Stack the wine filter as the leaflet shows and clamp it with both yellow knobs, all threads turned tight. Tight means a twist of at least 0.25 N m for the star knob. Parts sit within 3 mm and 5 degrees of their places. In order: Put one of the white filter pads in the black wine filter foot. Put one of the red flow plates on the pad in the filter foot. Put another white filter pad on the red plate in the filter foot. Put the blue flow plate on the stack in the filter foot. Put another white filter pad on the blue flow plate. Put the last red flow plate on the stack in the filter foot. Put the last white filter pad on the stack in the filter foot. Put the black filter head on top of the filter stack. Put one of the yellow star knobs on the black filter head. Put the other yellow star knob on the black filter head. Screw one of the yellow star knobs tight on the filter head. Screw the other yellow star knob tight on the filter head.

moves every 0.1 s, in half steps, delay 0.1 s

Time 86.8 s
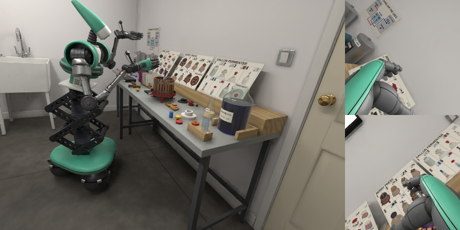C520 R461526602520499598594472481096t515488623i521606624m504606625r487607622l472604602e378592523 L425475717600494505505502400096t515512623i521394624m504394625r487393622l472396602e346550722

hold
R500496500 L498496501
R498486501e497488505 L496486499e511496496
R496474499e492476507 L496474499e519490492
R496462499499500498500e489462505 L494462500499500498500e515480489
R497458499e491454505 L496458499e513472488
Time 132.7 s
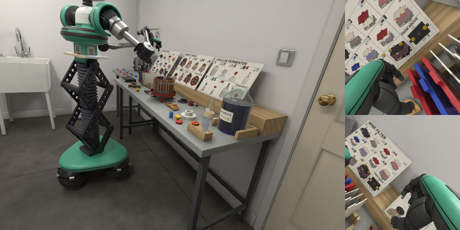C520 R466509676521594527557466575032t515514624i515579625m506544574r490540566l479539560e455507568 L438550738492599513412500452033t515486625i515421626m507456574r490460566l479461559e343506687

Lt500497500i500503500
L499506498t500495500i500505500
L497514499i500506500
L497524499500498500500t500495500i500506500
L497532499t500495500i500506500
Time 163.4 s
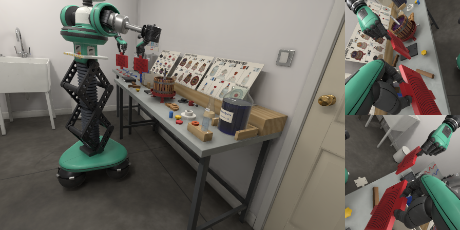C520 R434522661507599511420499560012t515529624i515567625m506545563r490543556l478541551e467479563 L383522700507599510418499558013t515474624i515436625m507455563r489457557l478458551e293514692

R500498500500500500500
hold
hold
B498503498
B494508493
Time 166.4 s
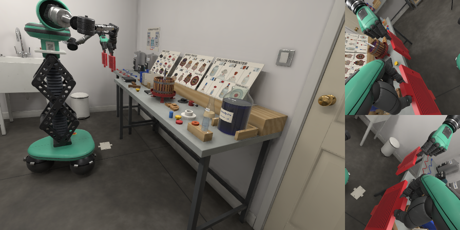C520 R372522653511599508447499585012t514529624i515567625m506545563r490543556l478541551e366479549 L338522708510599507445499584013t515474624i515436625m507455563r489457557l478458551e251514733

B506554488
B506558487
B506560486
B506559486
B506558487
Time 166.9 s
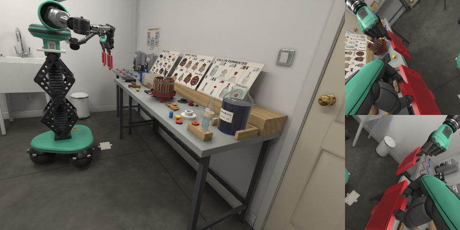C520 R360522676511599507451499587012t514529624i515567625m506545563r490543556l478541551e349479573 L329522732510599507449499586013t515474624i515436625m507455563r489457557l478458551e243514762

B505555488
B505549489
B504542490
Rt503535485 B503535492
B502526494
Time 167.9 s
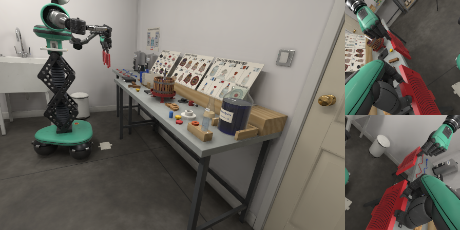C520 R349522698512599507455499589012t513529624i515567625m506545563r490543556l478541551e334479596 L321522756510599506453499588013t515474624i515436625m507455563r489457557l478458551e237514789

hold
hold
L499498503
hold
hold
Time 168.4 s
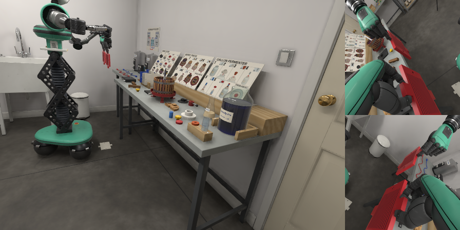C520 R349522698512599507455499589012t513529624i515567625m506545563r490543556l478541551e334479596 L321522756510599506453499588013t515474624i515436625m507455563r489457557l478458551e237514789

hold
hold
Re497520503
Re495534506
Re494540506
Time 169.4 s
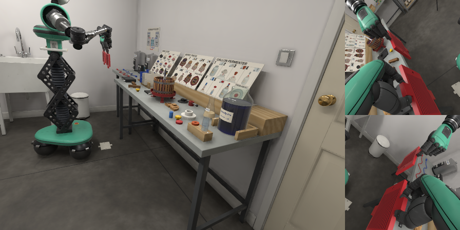C520 R349522698512599507455499589012t513529624i515567625m506545563r490543556l478541551e330496600 L321522756510599506453499588013t515474624i515436625m507455563r489457557l478458551e237514789

Re483554526
R501498497
hold
hold
R498500501
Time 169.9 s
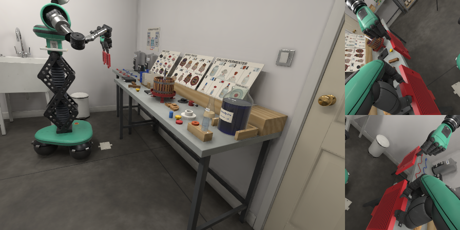C520 R349522698512599506455499589012t513529624i515567625m506545563r490543556l478541551e328503603 L321522756510599506453499588013t515474624i515436625m507455563r489457557l478458551e237514789

hold
R498502501 L497502499
R496510499 L497510497
R491522497500502500500 L494522494
R486536494t506535485 L491538490
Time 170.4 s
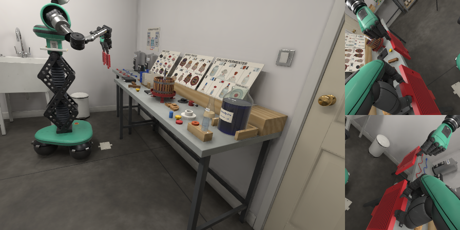C520 R348525698512599506455500590012t513529624i515567625m506545563r490543556l478541551e327504602 L321525755510599506453499588013t515474624i515436625m507455563r489457557l478458551e235515789

R481550493501502502500 L488552487500502500500
R475568493501502502500 L485568484
R473580494500504500500 L484578482500502500500
R473586494 L483586480
R477588493502502499500 L485588484
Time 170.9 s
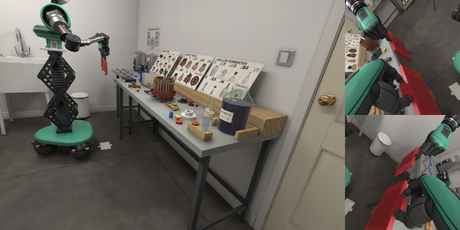C520 R342544696511599506458499591012t514529624i515567625m506545563r490543556l478541551e320508596 L317544751510599506455499589013t515474624i515436625m507455563r489457557l478458551e226519785

R481590493501502502500 L488590487
R486592496 L491592492499502498500
R491592499 L496592495
R496592501 L499592498500500500500t503463484i507536482r500500499
R498594501 L499592498
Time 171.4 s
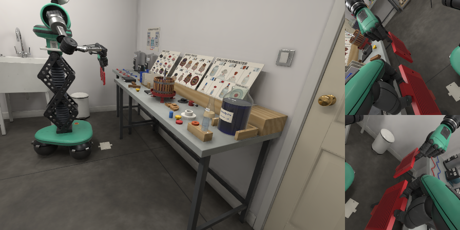C520 R339570695510599506458499591012t514529624i515567625m506545563r490543556l478541551e313514596 L315569749510599505455500590013t515474624i515436625m507455563r489457556l478458551e220524780

R498594501 L500594500e496522472
R498592501 L500594500
R498592501 L500594500
R501592502 L501592502
R499594503 L501592502
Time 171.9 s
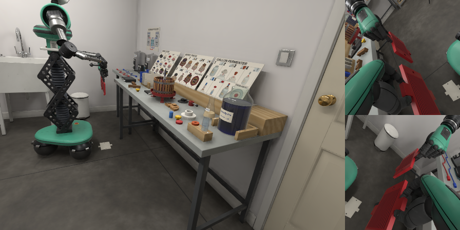C520 R339596695510599506458499591012t514529624i515567625m506545563r490543556l478541551e309522603 L314595749510599506456499590013t515474624i515436625m507455563r490457556l478458551e221529773

R498594501 L500592500
R498592501 L502592499
R498588501 L502588499
R498580501 L500580500499498498500
R500568500 L498566501
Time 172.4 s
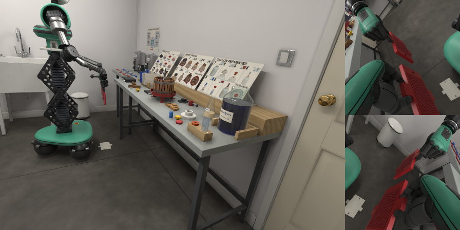C520 R339622695510599506459499591012t514529624i515567625m506545563r490543556l478541551e305529615 L314622749510599505455500589013t515474624i515436625m507455563r490457556l478458551e228533765

R501552502 L500552500
R501534502 L500536500
R498520501 L500522500
R497508499
hold
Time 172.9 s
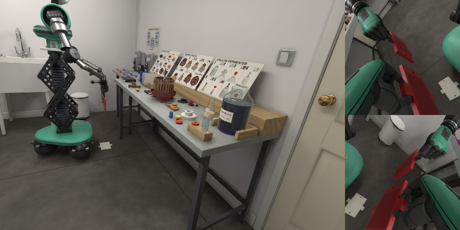C520 R339629695511599506459499591012t514529624i515567625m506545563r490543556l478541551e304532621 L314629749511599505455500589013t514474624i515436625m507455563r490457556l478458551e233534762

hold
hold
R500500500t503535485i507463482 L500500500
R500506500 L500504500
R500512500e494516502 L500512500e499514498
R500518500e493528498 L500520500e497526499
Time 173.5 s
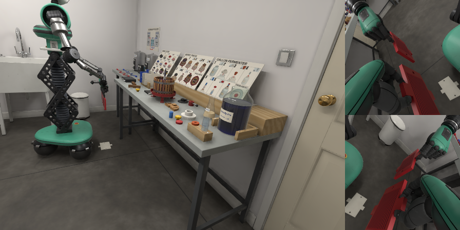C520 R339630695511599506459499591012t513529624i516567625m506545563r490543556l478541551e304533622 L314630749511599506455500589013t514474624i515436625m507455563r490457556l478458551e234535761

R498526501e494536495 L497528499e494534502
R502530499e499538496 L500530500e495538504
R499540498t507535485e499544498 L498538501t505463484e499542503
R500546500e498546501 L500544500e502544499
R500550500e498546507 L500550500e506544498
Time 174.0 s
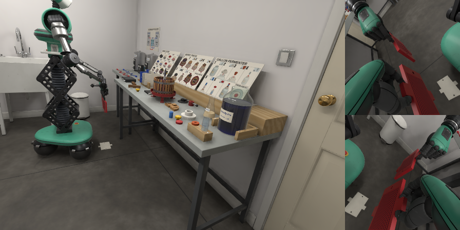C520 R338641695511599506459499591012t512529624i516567625m506545563r490543556l478541551e303544622 L314641749510599506455500589013t515474624i515436625m507455563r490457556l478458551e233545761

R500544500e499544503 L500544500500500500500e503544501
R500540500501500502500e501544497 L500540500e499544503
R499538498e502544493 L500540500e497544505
R499540498e500544494 L497540499e497544505
R500540500e501544496 L500538500e497544505
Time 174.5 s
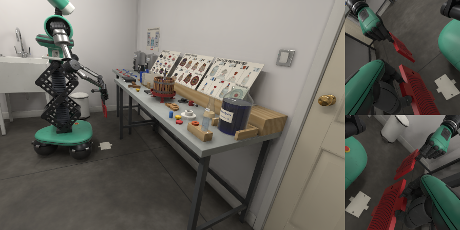C520 R338652695510599506459499591012t513529624i516567625m506545563r490543556l478541551e303556622 L314652749510599505455500589013t515474624i515436625m507455563r490457556l478458551e233557762

R498538501e502544493 L498538501e495544506
R499540498e501544491 L500540500501500502500e497544505
R499542498t507535485e503544495 L499542498e499546504
R500542500e503544495 L499540498e497544505
R500538500e502544493 L500538500e496544508
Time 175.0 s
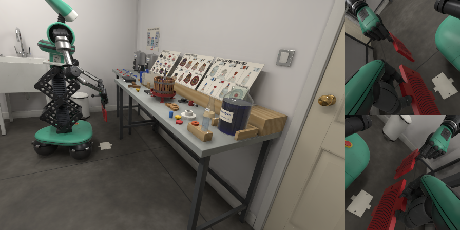C520 R338664694510599506459499591012t513529624i516567625m506545563r490543556l478541551e303568621 L314663748509599506455499590013t515474624i515436625m507455563r490457556l478458551e233569763

R500540500e502544493 L498542501e498544507
R497542499e502544493 L498542501e498544507
R500538500500502500500e504544492 L498540501e496544508
R500538500e504544492 L500538500e496544508
R500540500e504544492 L500538500e496546508
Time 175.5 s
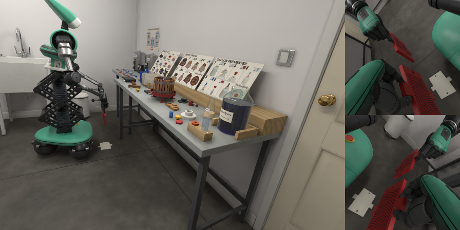C520 R338675694510599506459499591012t514529624i516567625m506545563r490543556l478541551e304580619 L313674748509599506455499590013t515474624i515436625m507455563r490457556l478458551e232581765

R499542498e505546494 L500542500e498546507
R500540500e505546494 L498542501e498546507
R500540500e506544494 L500540500e497546509
R500538500e506544492 L499538498e497546509
R499542498t507535485e506546492 L499540498e499546509
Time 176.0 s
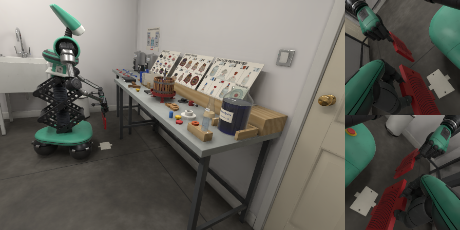C520 R338686694510599506459499591012t514529624i516567625m506545563r490543556l478541551e305592617 L313686748509599506455499589013t515474624i515436625m507455563r490457556l478458551e231594767

R499540498e506546492 L498540501e497546509
R500540500e506546492 L500540500e497546509
R500540500e506546492 L500540500e499546511
R500538500e508544491 L500538500e497546511
R499536498e507544489 L500538500e497546511
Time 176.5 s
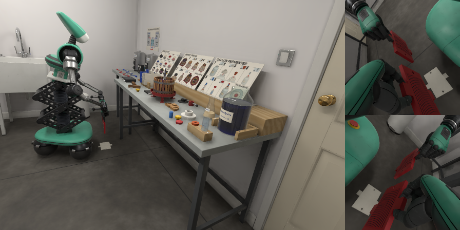C520 R338697694510599506459499591012t517528624i516566625m506545563r490543556l478541551e307604615 L313697748509599506455499589013t515474624i515436625m507455563r490457556l478458551e230606770

R500540500e508546491 L497540499e497546511
R500542500e508546493 L497542499e497546511
R500538500e510544491 L500538500e498546513
R502536499t502536485e509544489 L503536501e498546513
R502536499e510546491 L500538500e498546515
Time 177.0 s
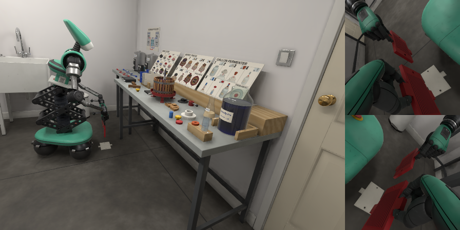C520 R338708694510599506459499591012t517528624i516566625m506545563r490543556l478541551e309616612 L313707748509599506455499589013t515474624i515436625m507455563r490457556l478458551e229618773

R503538501e512546490 L500540500e498546515
R503536501e514544490 L503536501e499546517
R503532501e512542486 L504530501e497544518
R503524501e512538484 L503524501e496540520
R503516501499500498500e511526488 L501516502e497528518
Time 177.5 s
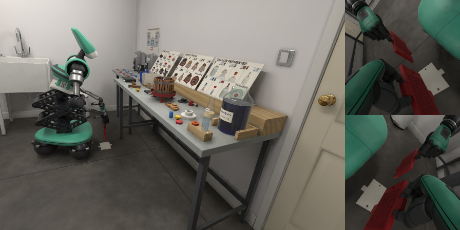C520 R338718695510599506459498591013t516528624i516566625m506545563r490543556l478541551e312628609 L314717748509599505455499589013t515474624i515436625m507455563r490457556l478458551e229630778

R502508499e508512493 L503508501e500514513
R503502501e506502498 L502502499501500497500e502502508
R498502501502500499500 L499502498
hold
R497502499
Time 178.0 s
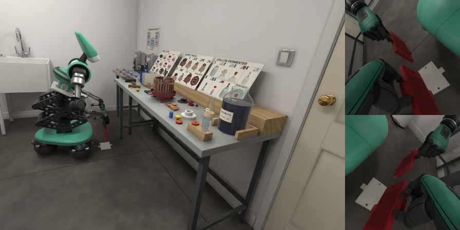C520 R339719695511599507459499591013t516528625i516566625m506545563r490543556l478541551e314629608 L315718749511599506455499589013t515474624i515436625m507455563r490457556l478458551e229632780

hold
hold
R498508501 L500506500
R498516501 L499516498
R498528501 L499528498
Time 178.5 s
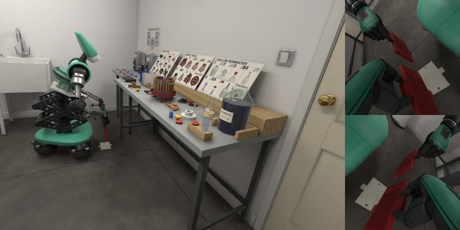C520 R339720695511599507459498591013t516528625i516566625m506545563r490543556l478541551e314630609 L315720749510599506455499589013t515474624i515436625m507455563r490457556l478458551e229632780

R499538503498498501500 L501540496
R497550505 L503552495498500501500
R497558505499498498500 L502558493
R495562506 L503560495
R497562505499498498500 L500562494
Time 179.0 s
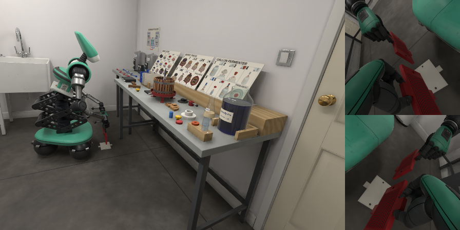C520 R339733696511599506458499591013t516528625i516566625m506545563r490543556l478541551e314635617 L315732748510599505455500589013t515474624i515436625m507455563r490457556l478458551e236636775

R497562505 L501564496500498500500
R497560505500498500500 L503562495
R497554503500498500500 L503554495
R499546504499498498500 L503546495500500500500
R499534503 L501534497
